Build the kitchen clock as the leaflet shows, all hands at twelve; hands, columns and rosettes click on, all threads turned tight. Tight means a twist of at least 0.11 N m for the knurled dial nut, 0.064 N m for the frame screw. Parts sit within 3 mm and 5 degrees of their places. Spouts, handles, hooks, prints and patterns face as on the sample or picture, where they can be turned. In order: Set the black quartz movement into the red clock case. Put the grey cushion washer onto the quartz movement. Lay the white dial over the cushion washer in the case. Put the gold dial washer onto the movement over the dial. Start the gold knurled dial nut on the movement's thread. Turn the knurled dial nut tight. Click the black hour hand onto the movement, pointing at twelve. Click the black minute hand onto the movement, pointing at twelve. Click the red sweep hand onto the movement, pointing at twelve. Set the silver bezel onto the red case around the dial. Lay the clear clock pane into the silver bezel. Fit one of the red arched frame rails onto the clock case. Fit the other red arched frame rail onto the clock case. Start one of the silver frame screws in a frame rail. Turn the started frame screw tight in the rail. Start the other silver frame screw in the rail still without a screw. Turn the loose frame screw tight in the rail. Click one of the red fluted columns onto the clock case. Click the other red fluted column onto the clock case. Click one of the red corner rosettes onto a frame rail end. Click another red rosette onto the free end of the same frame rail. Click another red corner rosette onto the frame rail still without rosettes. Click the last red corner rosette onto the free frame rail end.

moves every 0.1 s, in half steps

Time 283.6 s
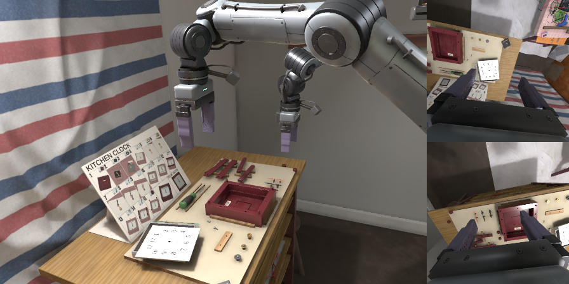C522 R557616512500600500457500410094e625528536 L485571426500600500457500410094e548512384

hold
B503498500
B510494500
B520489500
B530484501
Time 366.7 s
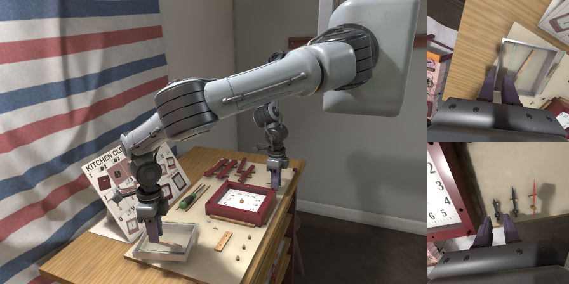C522 R549667531500600500544500590026e563558593 L447651440500600500516500599020e483543389

L500500500
hold
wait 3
R500508500
R499518498
R499522498500498500500
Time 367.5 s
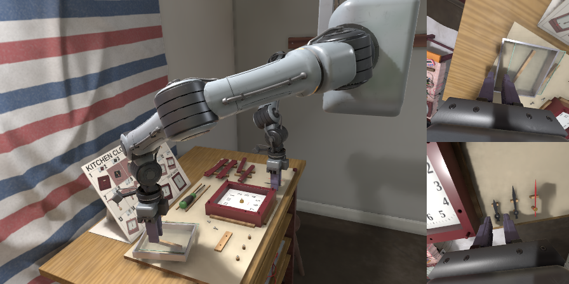C522 R549668531500600500544500590026e563559593 L447652440500600500516500599020e483543390

R500518500
R500510500
R500504500
hold
R501500502500500500474
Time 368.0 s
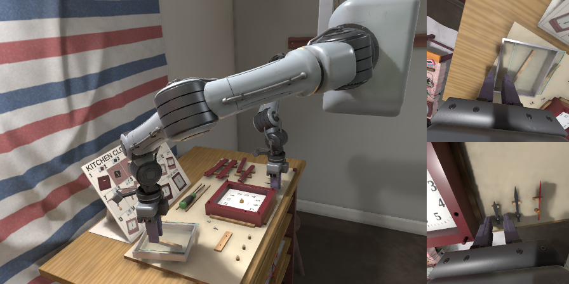C522 R549671531500600500543500590026e564561592 L447651440500600500516500599020e483543390

hold
hold
hold
hold
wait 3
R499486498
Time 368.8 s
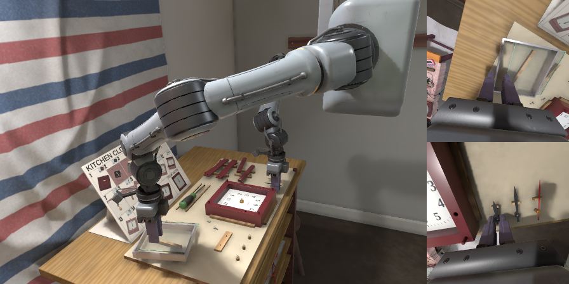C522 R549671531500600500543500590012e564561592 L447652440500600500516500599020e483543390

R497470497
R484450490
R472436478e466462489
R449444462
R429466447
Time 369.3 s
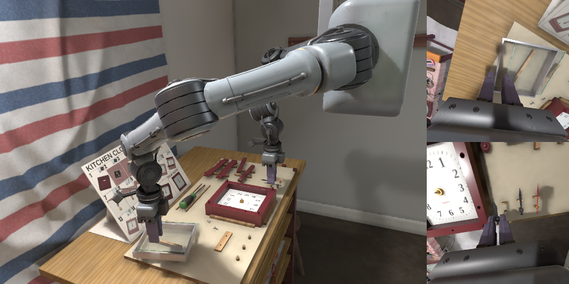C522 R542658526500600500543500590012e557554590 L447652440500600500516500599020e483543390

R415484436499498498500
R409496432
R416508437
R431518446
R453528464
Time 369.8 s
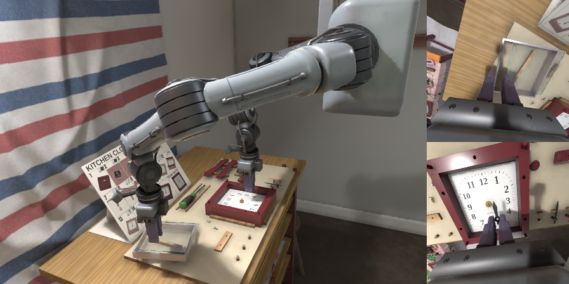C522 R520658509501600500543500590012e543555570 L447651440500600499516501599020e483543390

R471532480
R488522492
R495508498
L500500500
hold
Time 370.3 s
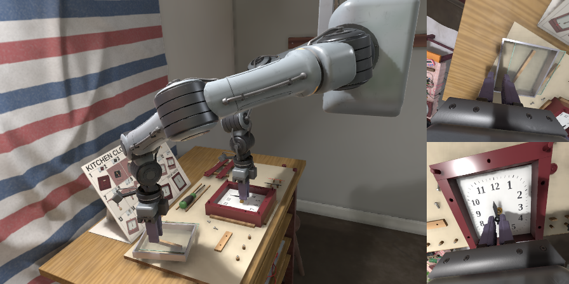C522 R516663506500600500543500590012e541558566 L447651440500600500516501599020e483543390

hold
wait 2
R498500505
R495502509
R493502510
R495502509
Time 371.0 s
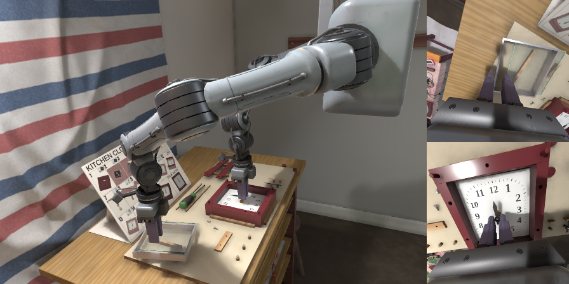C522 R515663508500600500543500590012e542558566 L447652440500600500516500599020e483543389

R498506505
R499512503
R500514500
R500514500
hold
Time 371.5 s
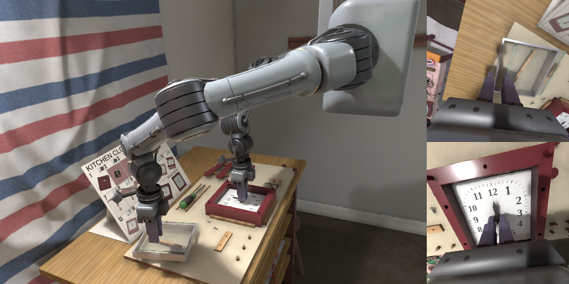C522 R515666508500600500543500590012e542559566 L447651440500600500516501599020e483543389

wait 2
R500506500
R500510500
R500514500
R500516500
R500518500
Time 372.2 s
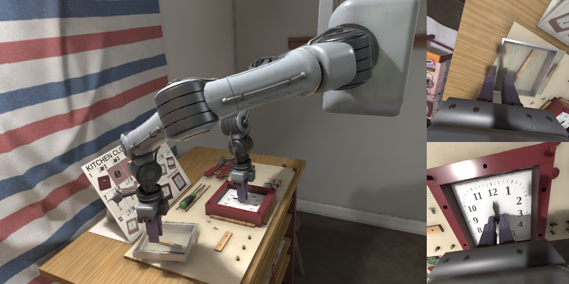C522 R515666508500600500542500591012e542560566 L447652440500600500516500599020e483543390

hold
hold
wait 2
R500506500e496496495
R500498500e496490500
R500496500e497494499
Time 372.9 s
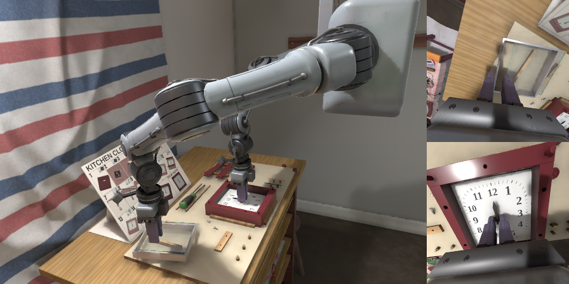C522 R515666508500600500543500590012e541559566 L447652440500600500516501599020e483543389

Re500498500
hold
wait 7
R500502500
R500504500502500499512
hold
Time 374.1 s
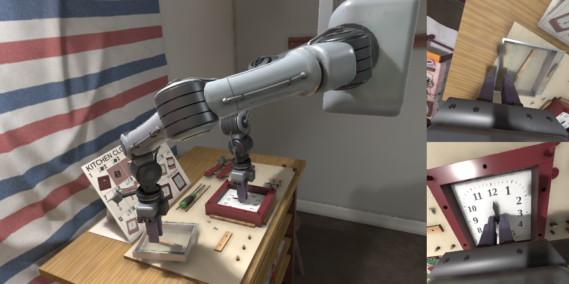C522 R515666508501600500543500590012e541559565 L447651440500600500516500599020e483543389

hold
hold
hold
hold
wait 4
R504478505
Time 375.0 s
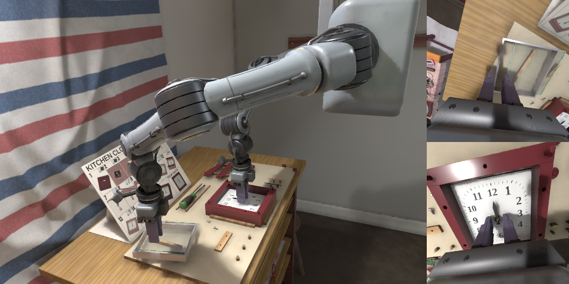C522 R515666508501600500543499590024e541559565 L447651440500600500516500599020e483543389

R511458510
R527468525
R547490540
R571500558500500500500
R588500572
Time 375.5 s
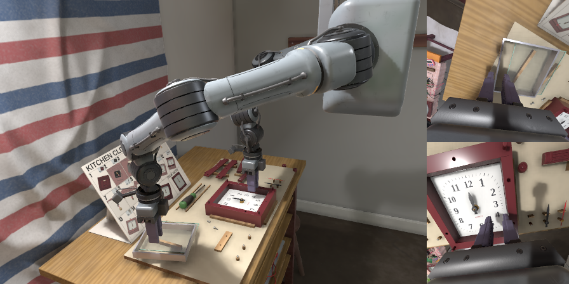C522 R525660517500600500543499590024e547555577 L447651440500600500516500599020e483543389

R596500579500498500500
R596502579
R587506570e575490571
R574514561e568492557
R551526543e549502535
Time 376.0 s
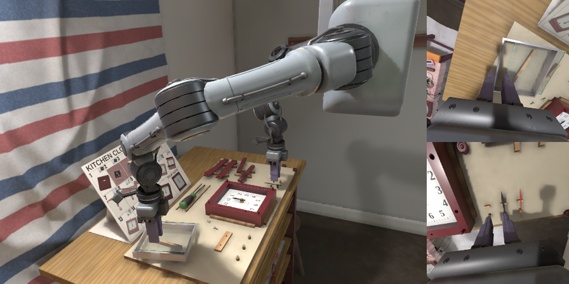C522 R551662538500600500542500591024e567553598 L447652440500600500516500599020e483543389

R531534525500498500500
R514524511
hold
hold
hold
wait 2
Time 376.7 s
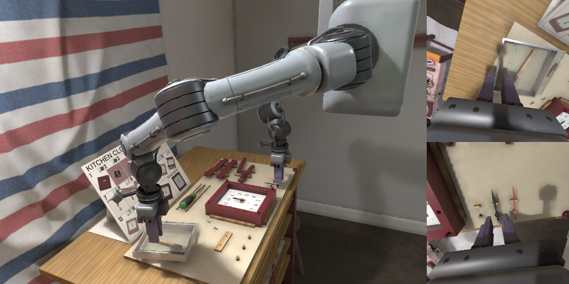C522 R554666541500600500541500591024e571555600 L447652440500600500516500599020e483543389

hold
R500510500
R500518500
R500522500
R498520501
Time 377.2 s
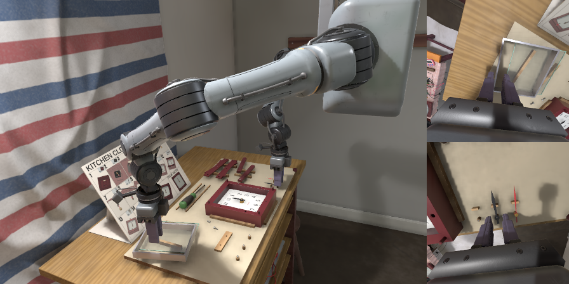C522 R554670541500600500541500591024e571557600 L447652440500600500516501599020e483543389

R499512498
hold
hold
R500498500500502500476
hold
hold
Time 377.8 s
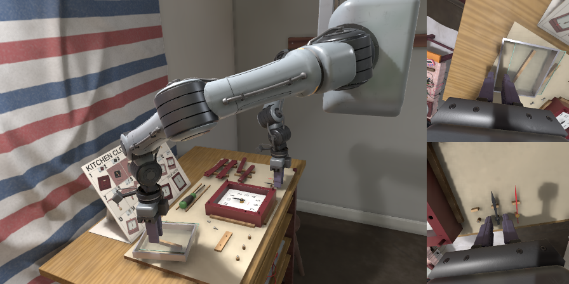C522 R554671540500600500542500591024e571558599 L447652440500600500516500599020e483543389

hold
hold
hold
hold
hold
